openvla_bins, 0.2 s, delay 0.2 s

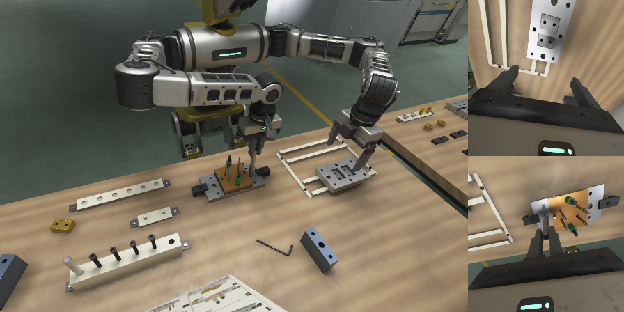R 63 -14 735, -8 71 70, -91 23 -33, 13. L 319 -7 711, -8 71 70, 39 67 -64, 104. Base. Camera 627, 8 -71 -70

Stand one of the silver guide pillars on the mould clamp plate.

128 130 130 128 128 128 0 128 128 128 128 128 128 241 128 128 128
